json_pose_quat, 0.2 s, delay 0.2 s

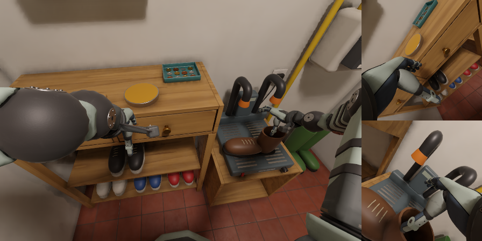R 546 -465 237, 22 18 -96, 97 1 23, 81, tips 13 -22 97, 18 101 98, 3 101 98, -11 101 95. L 398 80 436, 0 0 -100, -100 0 0, 81, tips 13 10 103, 18 -89 104, 3 -89 105, -11 -90 102. Camera 132 -13 765, 67 -10 -73, -15 -99 0
{"right": {"position": [0.546, -0.465, 0.237], "rotation": [0.020, 0.687, 0.712, 0.143], "gripper": 0.081, "thumb": [0.013, -0.022, 0.097], "index": [0.018, 0.101, 0.098], "middle": [0.003, 0.101, 0.098], "ring": [-0.011, 0.101, 0.095]}, "left": {"position": [0.398, 0.080, 0.436], "rotation": [0.000, -0.707, 0.707, 0.001], "gripper": 0.081, "thumb": [0.013, 0.010, 0.103], "index": [0.018, -0.089, 0.104], "middle": [0.003, -0.089, 0.105], "ring": [-0.011, -0.090, 0.102]}}

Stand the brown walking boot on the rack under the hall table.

{"right": {"position": [0.534, -0.474, 0.236], "rotation": [0.022, 0.700, 0.700, 0.142], "index": [0.017, 0.101, 0.098], "middle": [0.004, 0.101, 0.099]}, "left": {"rotation": [0.000, -0.707, 0.707, 0.000]}}
